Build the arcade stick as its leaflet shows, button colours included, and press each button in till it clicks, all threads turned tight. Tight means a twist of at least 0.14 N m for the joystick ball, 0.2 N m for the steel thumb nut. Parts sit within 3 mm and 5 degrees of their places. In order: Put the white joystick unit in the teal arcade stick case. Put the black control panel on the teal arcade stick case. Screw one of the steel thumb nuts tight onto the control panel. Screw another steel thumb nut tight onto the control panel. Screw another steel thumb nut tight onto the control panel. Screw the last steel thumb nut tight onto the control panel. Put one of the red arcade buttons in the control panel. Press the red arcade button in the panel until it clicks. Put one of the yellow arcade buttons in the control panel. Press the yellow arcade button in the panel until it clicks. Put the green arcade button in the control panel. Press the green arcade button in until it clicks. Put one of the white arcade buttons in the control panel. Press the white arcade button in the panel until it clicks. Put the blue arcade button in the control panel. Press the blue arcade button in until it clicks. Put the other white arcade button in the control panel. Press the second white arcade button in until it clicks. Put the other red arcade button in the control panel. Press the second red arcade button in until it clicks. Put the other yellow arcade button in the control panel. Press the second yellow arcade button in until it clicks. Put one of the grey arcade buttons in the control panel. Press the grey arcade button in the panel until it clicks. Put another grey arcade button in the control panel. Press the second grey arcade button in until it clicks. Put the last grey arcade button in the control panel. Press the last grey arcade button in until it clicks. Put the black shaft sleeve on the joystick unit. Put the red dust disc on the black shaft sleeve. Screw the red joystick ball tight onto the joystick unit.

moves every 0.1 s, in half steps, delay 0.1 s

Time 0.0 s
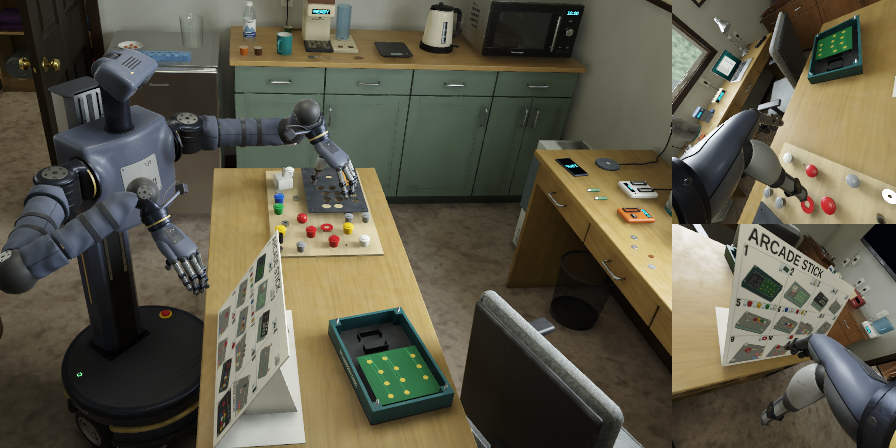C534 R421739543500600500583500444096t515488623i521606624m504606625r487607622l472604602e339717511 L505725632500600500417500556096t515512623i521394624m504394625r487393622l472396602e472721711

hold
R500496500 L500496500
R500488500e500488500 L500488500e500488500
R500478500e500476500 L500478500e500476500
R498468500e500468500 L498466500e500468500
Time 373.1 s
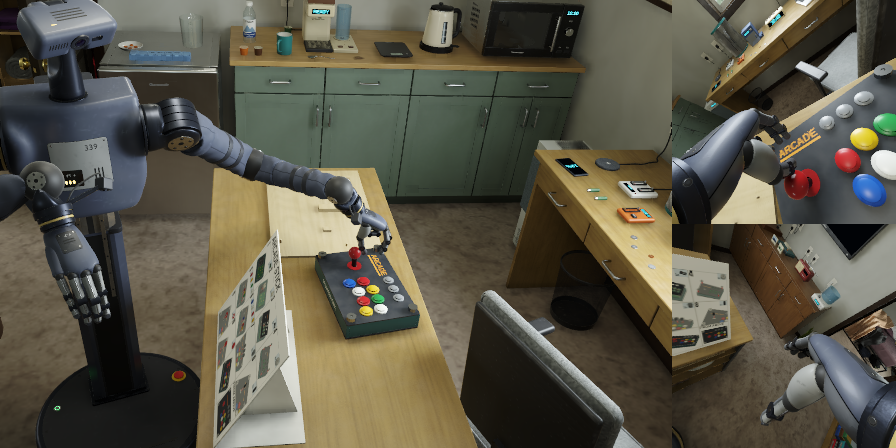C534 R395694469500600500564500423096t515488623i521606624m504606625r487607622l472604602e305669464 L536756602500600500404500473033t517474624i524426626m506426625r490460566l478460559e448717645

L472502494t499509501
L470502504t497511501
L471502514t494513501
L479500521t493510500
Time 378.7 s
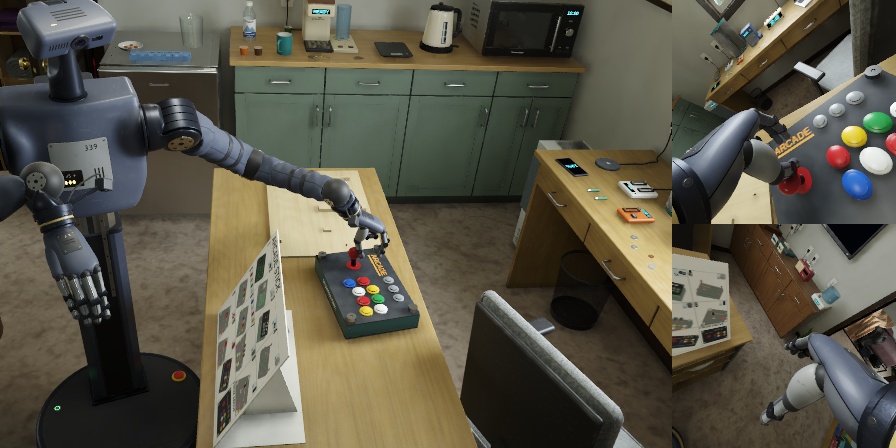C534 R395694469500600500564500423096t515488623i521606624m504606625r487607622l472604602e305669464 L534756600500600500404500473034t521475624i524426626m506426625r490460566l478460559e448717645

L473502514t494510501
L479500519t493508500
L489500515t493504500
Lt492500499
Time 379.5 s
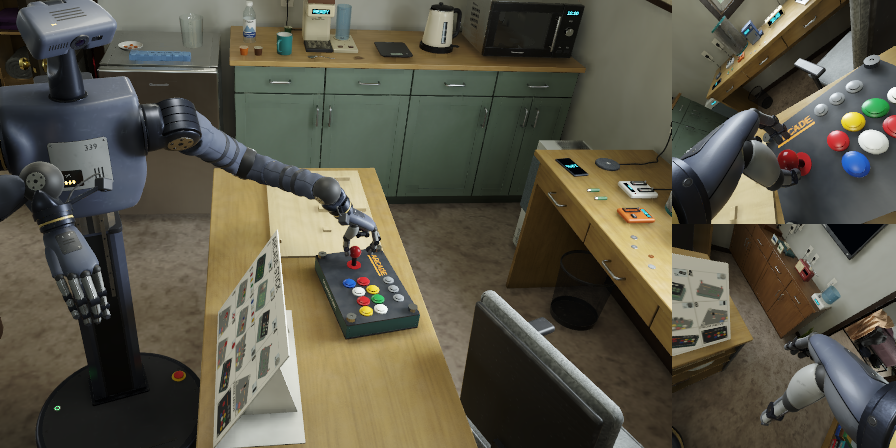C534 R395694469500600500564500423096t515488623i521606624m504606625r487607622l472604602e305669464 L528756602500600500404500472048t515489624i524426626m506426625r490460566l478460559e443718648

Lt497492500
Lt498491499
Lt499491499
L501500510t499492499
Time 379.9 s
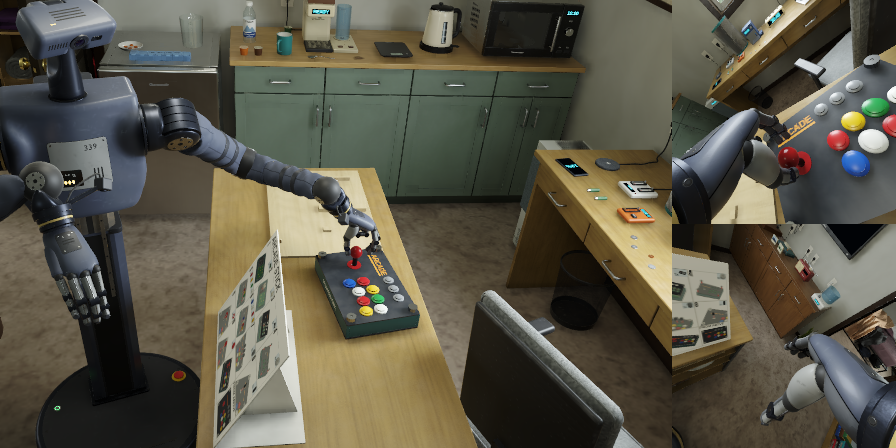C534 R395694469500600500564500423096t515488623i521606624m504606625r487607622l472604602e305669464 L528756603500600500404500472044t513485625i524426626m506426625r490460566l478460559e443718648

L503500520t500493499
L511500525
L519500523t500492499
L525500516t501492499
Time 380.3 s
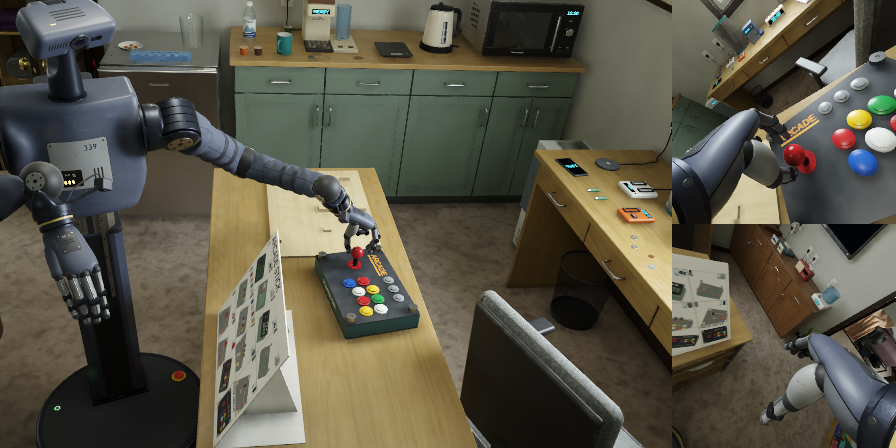C534 R395694469500600500564500423096t515488623i521606624m504606625r487607622l472604602e305669464 L529756605500600500404500472043t513484624i524426626m506426625r490460566l478460559e442717649

L530500508t503491499
L530498498t505492499
L525500489t505495500
L517500483t503500500
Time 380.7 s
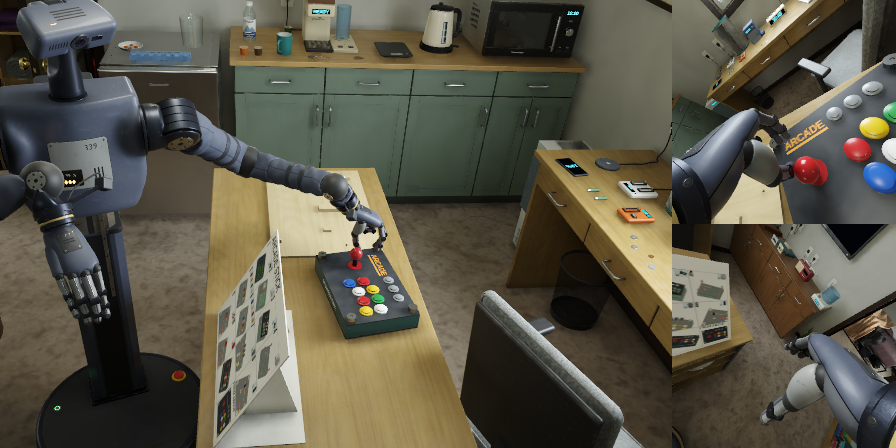C534 R395694469500600500564500423096t515488623i521606624m504606625r487607622l472604602e305669464 L534756608500600500404500472035t513476623i524426626m506426625r490460566l478460559e444716648

L509498479t503502501
L499500478t502504501e512498495
L491502477t502506501
L483500481t501506501
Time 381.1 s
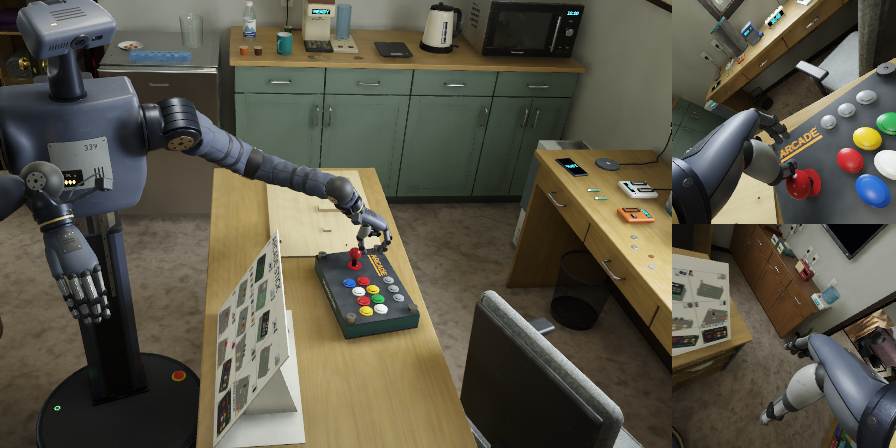C534 R395694469500600500564500423096t515488623i521606624m504606625r487607622l472604602e305669464 L536756603500600500404500472034t516475624i524426626m506426625r490460566l478460559e448716646

L477500485t501508501
L470502492t499510501
L468502502t497513501
L471502512t494514501
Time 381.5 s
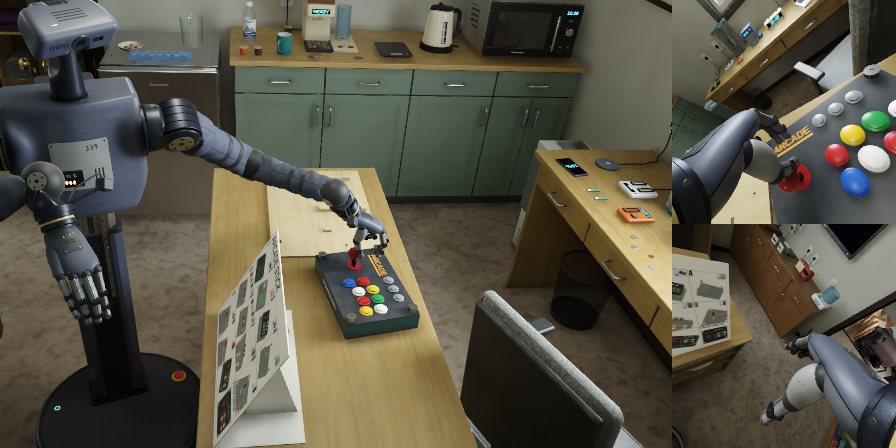C534 R395694469500600500564500423096t515488623i521606624m504606625r487607622l472604602e305669464 L533756600500600499404500473032t521473624i524426626m506426625r490460566l478460559e447717646

L479498519t494509500
L488500525t493505500
L498502528t493501500
L509500525t496498500
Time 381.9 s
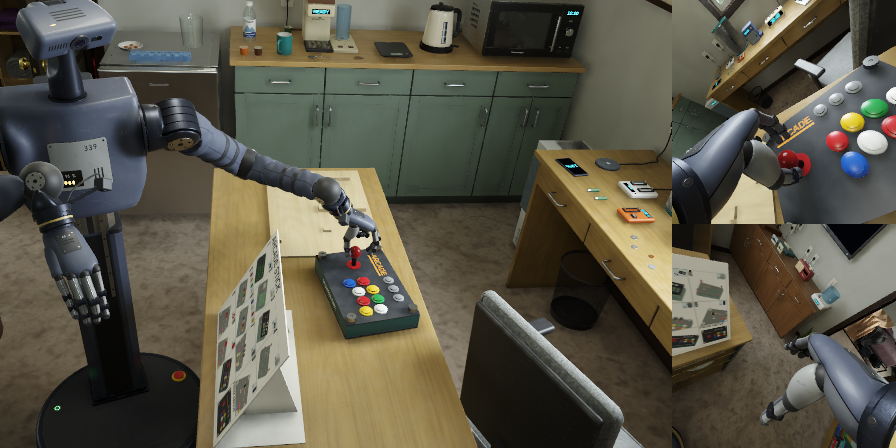C534 R395694469500600500564500423096t515488623i521606624m504606625r487607622l472604602e305669464 L528756603500600500404500472047t516488624i524426626m506426625r490460566l478460559e442718648

L515500521t498496500
L521500513t500494500
L526500506t501493500
L526500498t503493500e522490493
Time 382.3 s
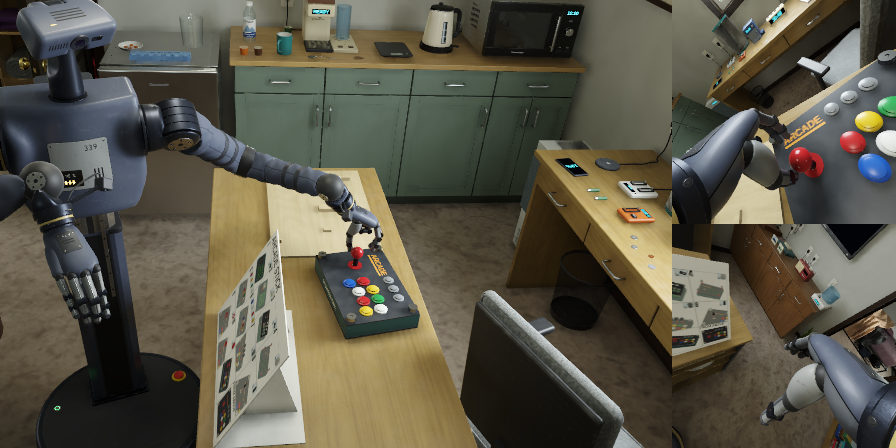C534 R395694469500600500564500423096t515488623i521606624m504606625r487607622l472604602e305669464 L531757608500600500404500472046t511487624i524426626m506426625r490460566l478460559e442717649

L527498490t505491500
L519498483t506492500
L511500477t506495500
L500500474t507499500
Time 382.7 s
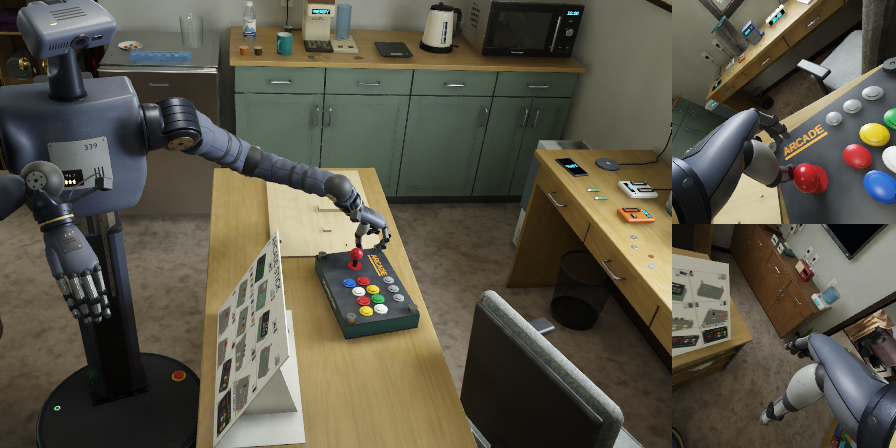C534 R395694469500600500564500423096t515488623i521606624m504606625r487607622l472604602e305669464 L536756606500600500404500473038t510479624i524426626m506426625r490460566l478460559e447716647

L492500473t507502500
L481502477t506505501
L477502483t502506501
L472502492t501508501
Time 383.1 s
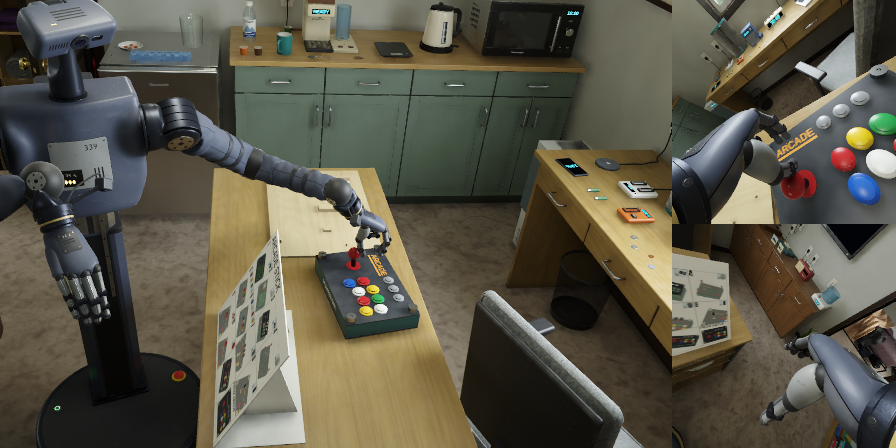C534 R395694469500600500564500423096t515488623i521606624m504606625r487607622l472604602e305669464 L535756601500600500404500473033t518474623i524426626m506426625r490460566l478460559e448716645

L470502502t498510501
L471502512t495511501
L477502521t493510501
L486500525502496500500t492507500
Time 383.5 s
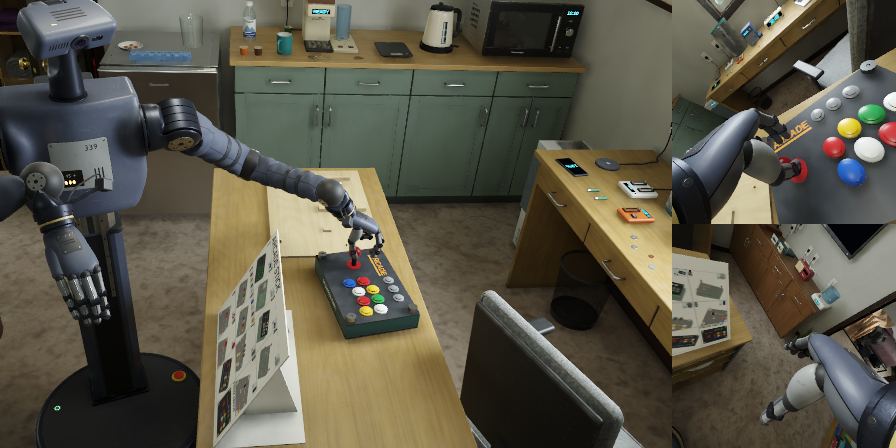C534 R395694469500600500564500423096t515488623i521606624m504606625r487607622l472604602e305669464 L530756600500600499404500472039t521480624i524426626m506426625r490460566l478460559e445718646

L494502530502490500500t491503500
L506502528500488500500t492498499e500496506
L514500527500488500500t493494499
L519498519500488500500t498494500
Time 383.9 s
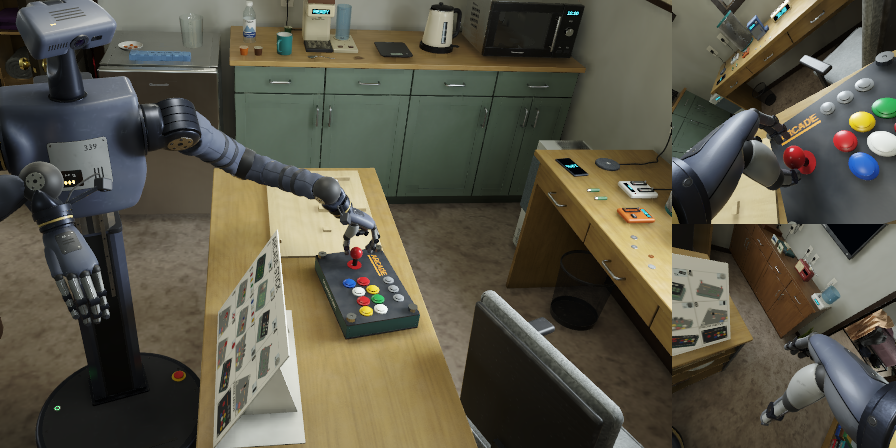C534 R395694469500600500564500423096t515488623i521606624m504606625r487607622l472604602e305669464 L529757606500600500406500467048t513489625i524426626m506426625r490460566l478460559e442718648

L521498513500486500500t500494500
L524500503500488500500t503494500
L522500495500488500500t505493500
L519500489500488500500t507493500
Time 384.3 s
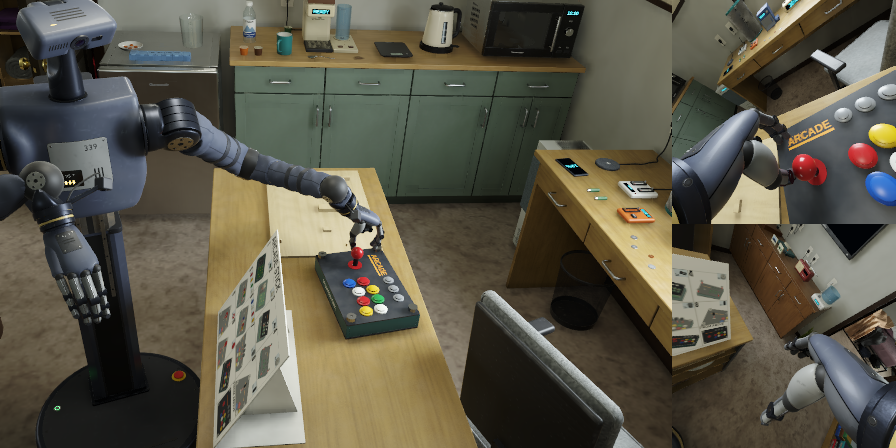C534 R395694469500600500564500423096t515488623i521606624m504606625r487607622l472604602e305669464 L533757609500600500409500459044t508485624i524426626m506426625r490460566l478460559e445718646

L513500485500486500500t507495500
L505500480500486500500
L495500476500488500500t507502501
L487500477500488500500t506505501
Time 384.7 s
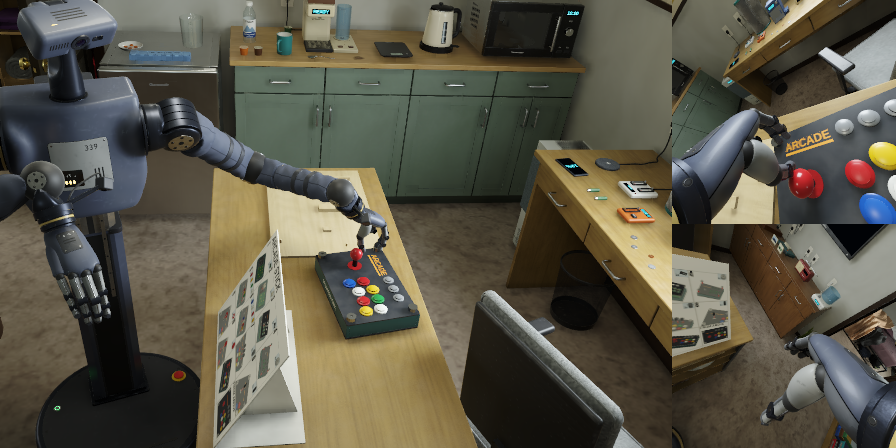C534 R395694469500600500564500423096t515488623i521606624m504606625r487607622l472604602e305669464 L536757607500600500413500450033t513474623i524426626m506426625r490460566l478460559e449718642

L479502481502486500500t504507501
L475502482500486500500t500507501
L469502484500488500500t498508501
L462502492500488500500t496509501
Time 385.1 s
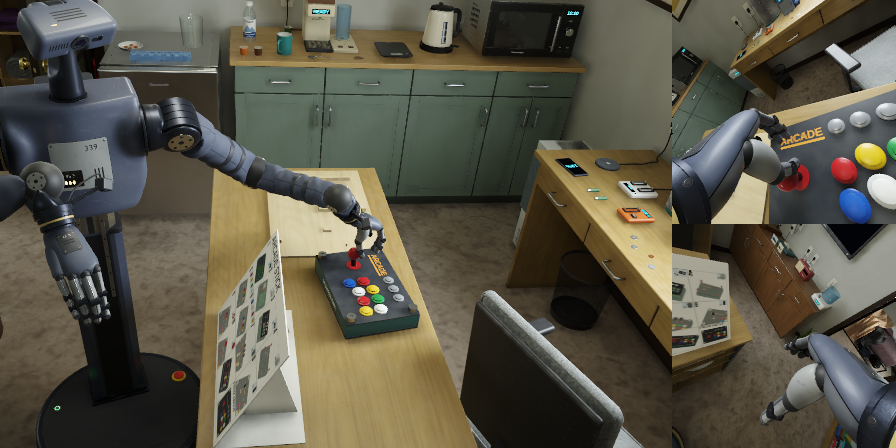C534 R395694469500600500564500423096t515488623i521606624m504606625r487607622l472604602e305669464 L533756602500600500418500442034t521476624i524426626m506426625r490460566l478460559e450721639

L458500503500488500500t494508500
L470500506500492502500t495504500e485502509
Lt498498500
L500500500
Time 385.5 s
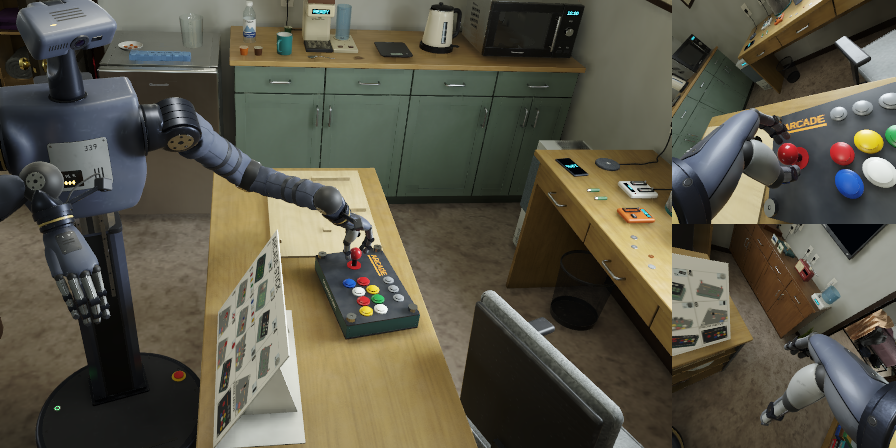C534 R395694469500600500564500423096t515488623i521606624m504606625r487607622l472604602e305669464 L526757602500600500423500436043t516484625i524426626m506426625r490460566l478460559e447723640

hold
L500500500t500496500i500503500m501502500
Lt500494500i500505500m501505500
Lt500494500i500505500
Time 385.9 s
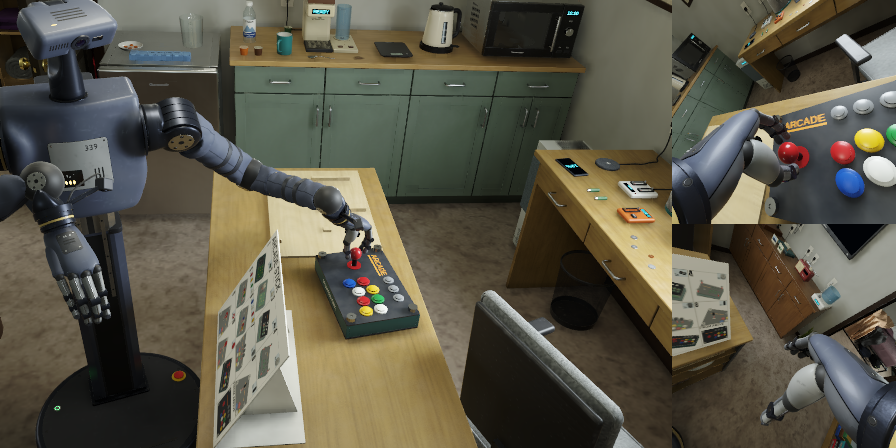C534 R395694469500600500564500423096t515488623i521606624m504606625r487607622l472604602e305669464 L526757602500600500423500436040t515481625i524426626m506426625r490460566l478460559e447722640

Lt500494500i500505500m500505500
Lt499500499i500505500m500505500
Li500506500m500505500
Lt500495499i500502500m500501500
Lt501485498i499503499m499502499r500500498l501500499
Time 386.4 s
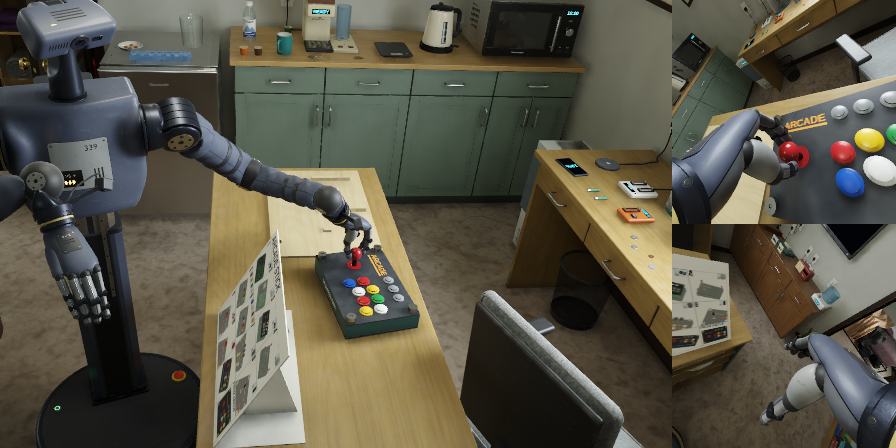C534 R395694469500600500564500423096t515488623i521606624m504606625r487607622l472604602e305669464 L526757602500600500423500436030t515478624i524434626m507433626r490460566l478460559e447722640

Lt502478495i499505497m499505497r500500497l501500497
Lt502478494i499508497m499508496
Li499511497m500510496r500500497
Lt501481495r500500497l501500498
Ll501499498
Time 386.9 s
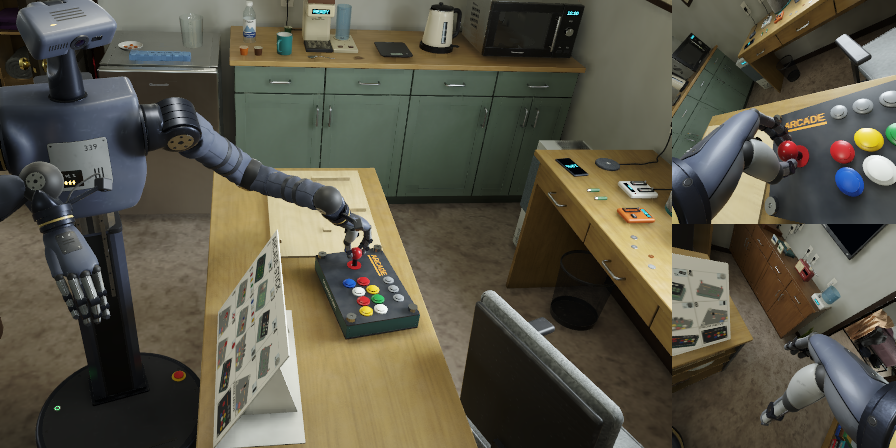C534 R395694469500600500564500423096t515488623i521606624m504606625r487607622l472604602e305669464 L525757602500600500423500436027t516474624i524433625m506432625r490460563l479460556e447722640

Lr500500497l500499498
hold
Lr500499497l500500498
L500500500500512498500
L500500500500526498500l500499498
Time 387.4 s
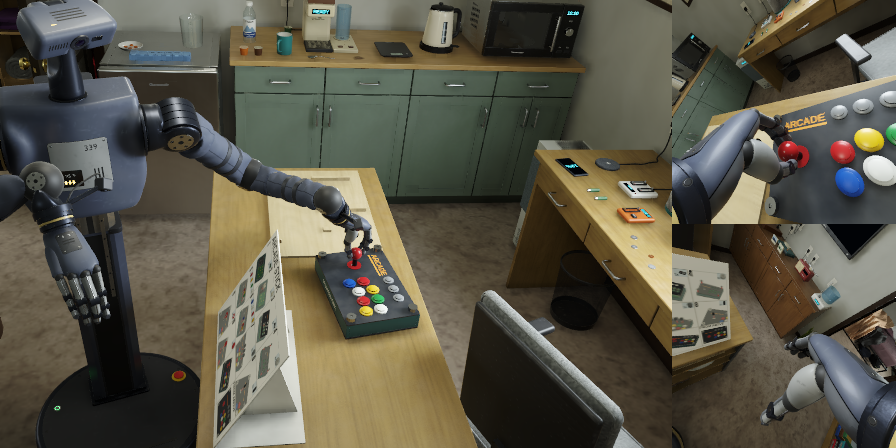C534 R395694469500600500564500423096t515488623i521606624m504606625r487607622l472604602e305669464 L525757602500600500423499436027t516474625i524433625m506432625r490460559l479459554e447722640

L498500500500544500500
L500500502500558500500r499499499
L500500502500566500500e473464552
L500500502500568500500
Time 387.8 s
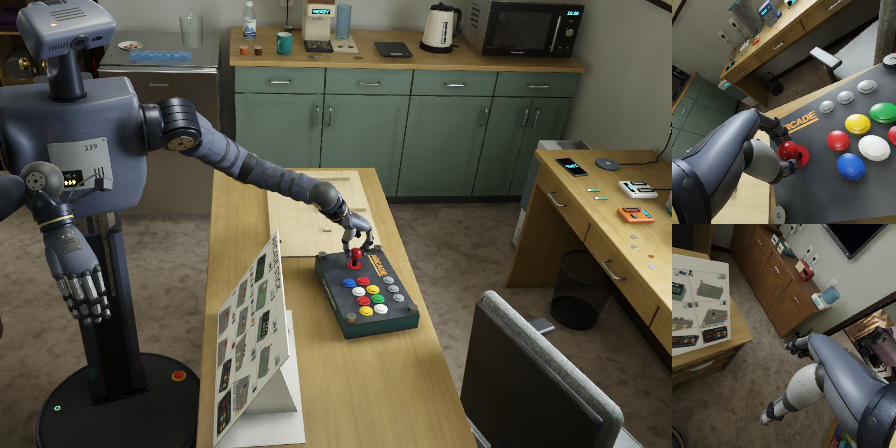C534 R395694469500600500564500423096t515488623i521606624m504606625r487607622l472604602e305669464 L525757602500600500408500461027t516475625i524433625m506433625r490459557l478459552e443719646

L500500500500568500500r500499499l500500499
L500500500500568498500
L500500502498568498500e484472527
L500500502498568500500e485496509
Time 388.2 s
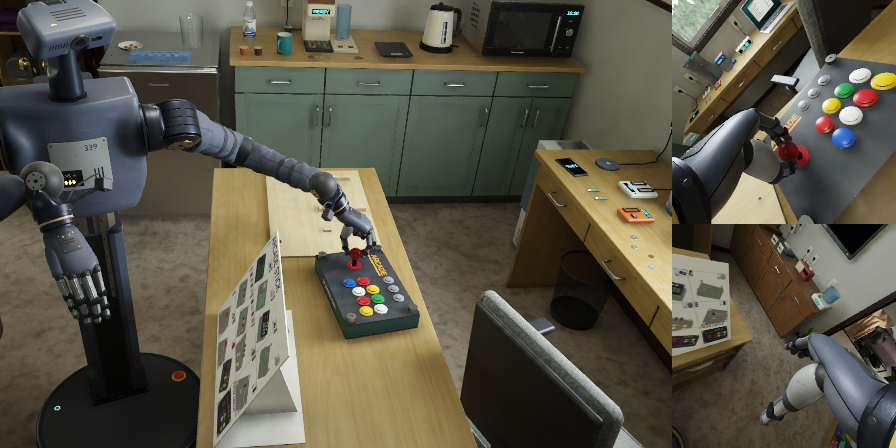C534 R395694469500600500564500423096t515488623i521606624m504606625r487607622l472604602e305669464 L525757602500600501400500509027t516475625i524433625m506433625r490458556l478458551e439711656

L500500502500570500500e494504500
L500500500500570500500e504502498
L500500500498568500500
L500500500498568500500
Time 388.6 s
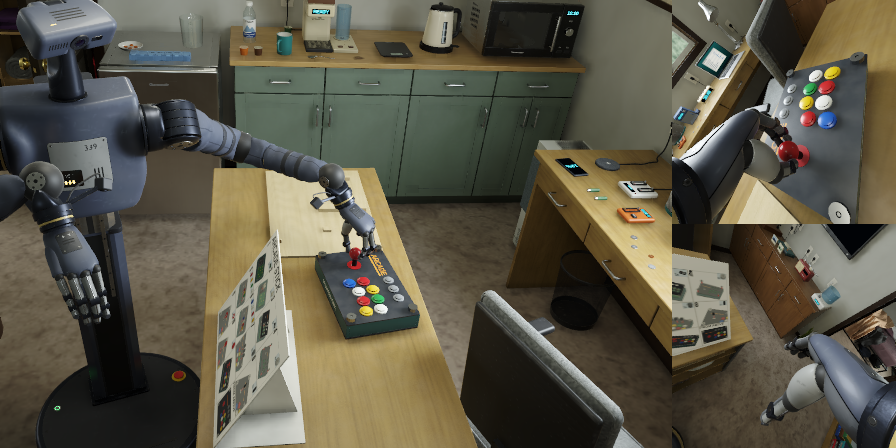C534 R395694469500600500564500423096t515488623i521606624m504606625r487607622l472604602e305669464 L525757602500600501417499556026t518474625i524433625m506433625r490458556l478458551e438710657

L500500500500570500500t497480494m500508497r500499500
L498500500500570500500
L498500500498558500500t493481494m500507498
L498500500498544500500
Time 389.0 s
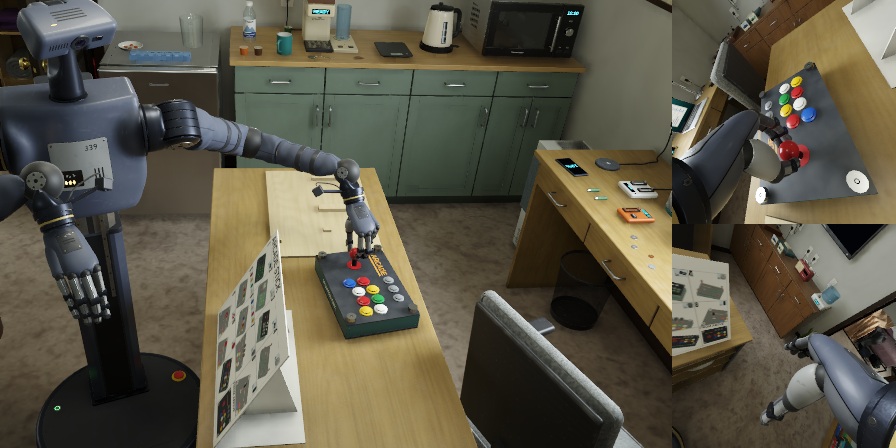C534 R395694469500600500564500423096t515488623i521606624m504606625r487607622l472604602e305669464 L526757602500600500454499589026t522474625i524432626m506434624r490457556l478458551e445705656

L498500500500528500500t489481494i499513496
hold
Lt489482495
hold
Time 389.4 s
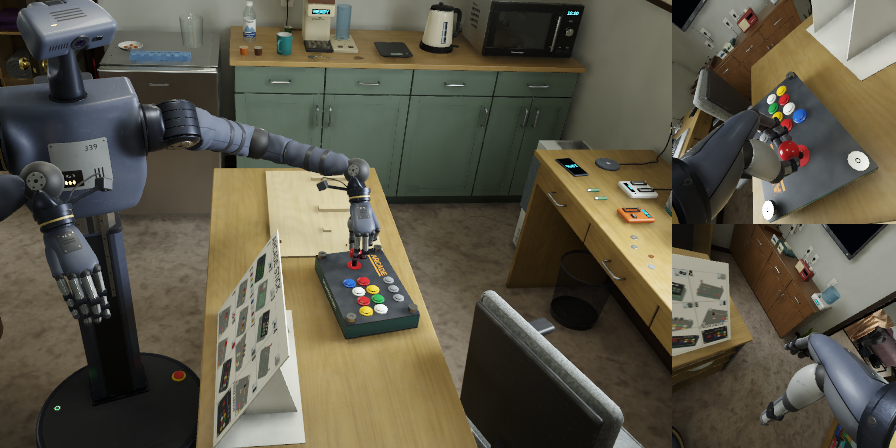C534 R395694469500600500564500423096t515488623i521606624m504606625r487607622l472604602e305669464 L526757602500600500474500596025t521473624i524432626m505434625r490457556l478459551e449704654

Lt491485495i498511497m501506498
L498500500t497493498i499504499m501502499
Lt502500500i500499500m500499500
L498498500t502502500i500498500m500498500
Lt501503500i500497500m500497500
L498496500t500504500i500496500m500496500
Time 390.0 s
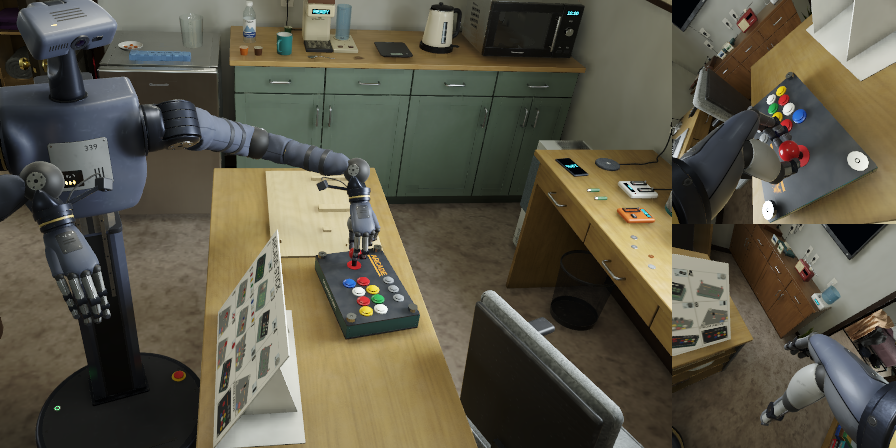C534 R395694469500600500564500423096t515488623i521606624m504606625r487607622l472604602e305669464 L525756602500600500474500597029t521475624i525430626m505433625r490457556l478459551e449704654

L500496500t498505500i500495500m500494500r500502503l500501503
L500498500500486500500t496504500i499497500m501494500r500503504
L500498500500468498500t496502500r500502506l501502506
L500498502500446498500t496501500m501499501r500500504
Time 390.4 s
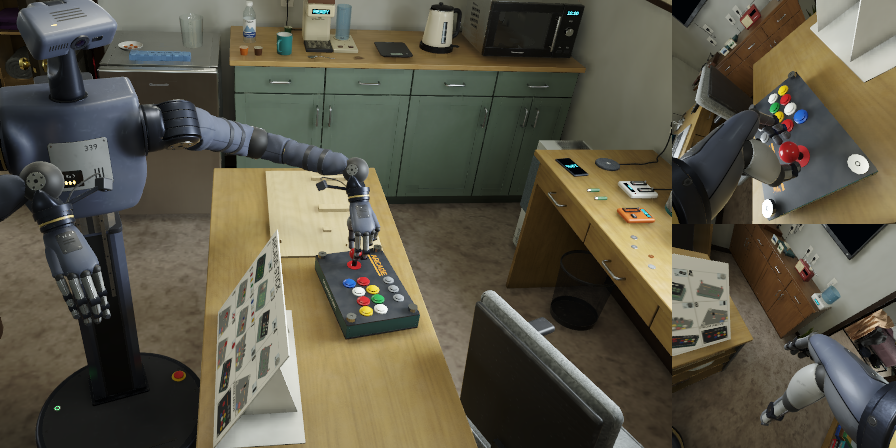C534 R395694469500600500564500423096t515488623i521606624m504606625r487607622l472604602e305669464 L525756602499600500467500594040t518480624i524425626m505426625r490459559l478460553e449704655

L500498500500430500500r500500503l500500503e452530505
L500500500500420500500r500500502l500500502e450544493
L500500498500416500500r500500502l500500502
L500500498500416500500r500500502l501501502
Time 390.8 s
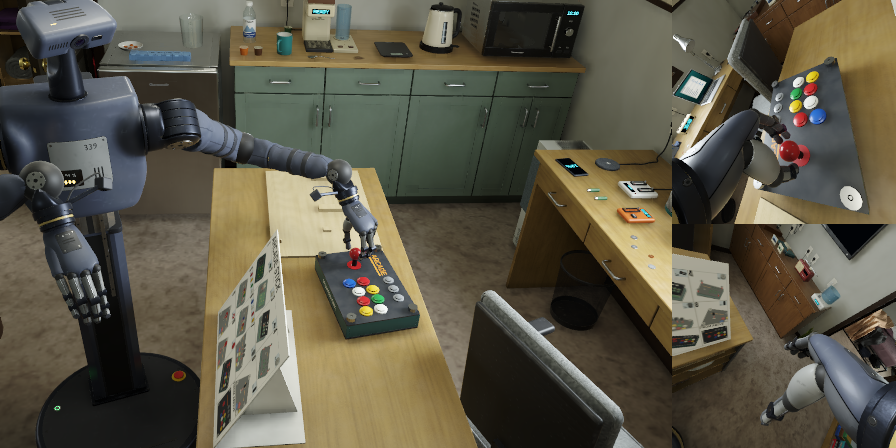C534 R395694469500600500564500423096t515488623i521606624m504606625r487607622l472604602e305669464 L525756602500600500425500566040t515481624i524425626m506426626r490460563l478460558e440710656

L500498498500418498500r500500502e480550469
L500498500500430498500
L500500500500448500500
L500504500500470502500
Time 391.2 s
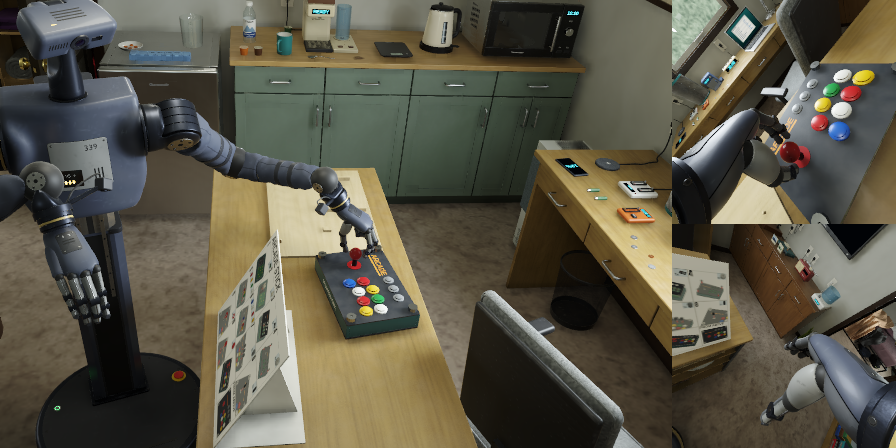C534 R395694469500600500564500423096t515488623i521606624m504606625r487607622l472604602e305669464 L525756602500600499401501517040t515481624i524425626m506426626r490460565l479461559e434719651

L500506500
L500506500502498500500
hold
hold
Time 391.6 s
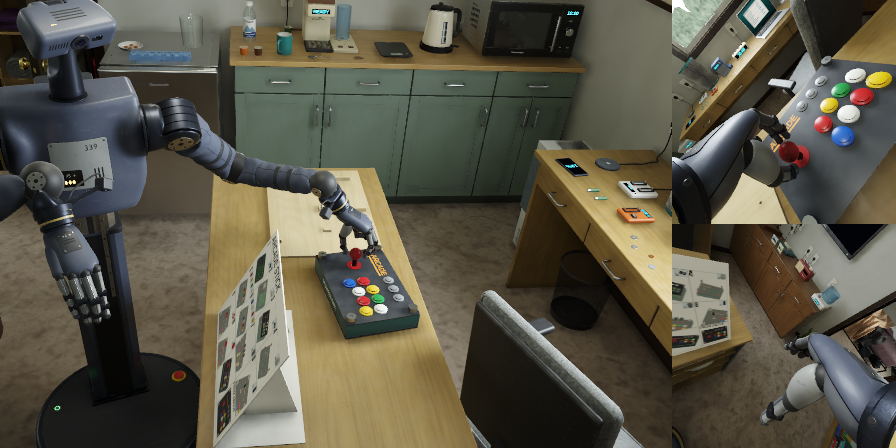C534 R395694469500600500564500423096t515488623i521606624m504606625r487607622l472604602e305669464 L525757602500600500400500508040t515481624i524425626m506426626r490460566l479461559e435722648

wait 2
Lt500495500i500506500m500506500
hold
Lt500495500i500506500m500506500
Lt500496500i500506500m500506500
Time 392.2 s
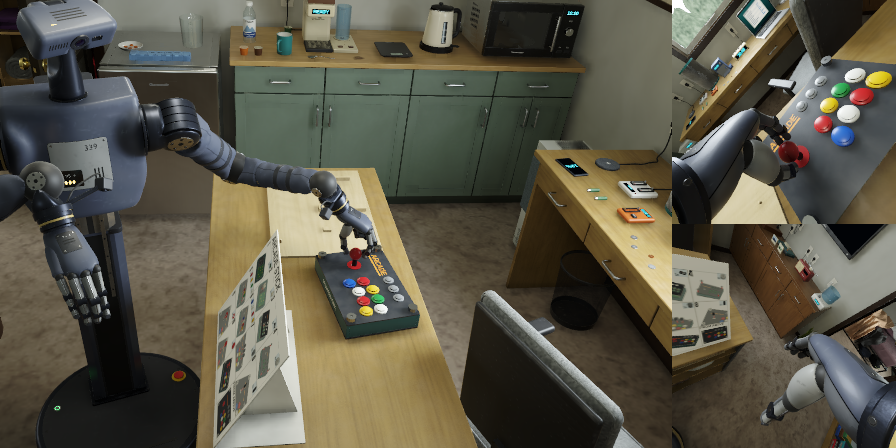C534 R395694469500600500564500423096t515488623i521606624m504606625r487607622l472604602e305669464 L525757602500600500400500508033t515478624i524429626m506430626r490460566l479461559e435722648

Lt500501500i500506500m500501500
Lt500498499i500502499m500502499
Lt500490498i499504499m500505498r500500499l500499499
Lt501484496i499505498m500507497r500500497l501500497
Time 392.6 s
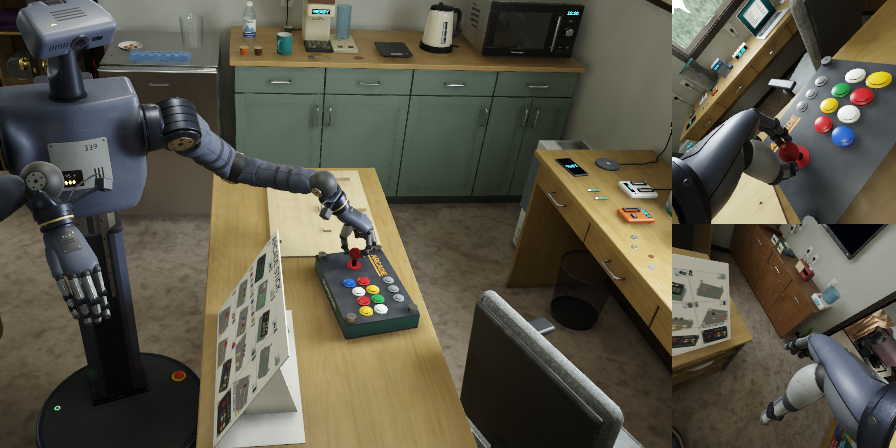C534 R395694469500600500564500423096t515488623i521606624m504606625r487607622l472604602e305669464 L526757602500600500400500508030t515478625i524433626m506432626r490460566l479461559e435722648

hold
Li499507498m500507497r500500497l501500497
Lr500500497l500500497
Lt500487497
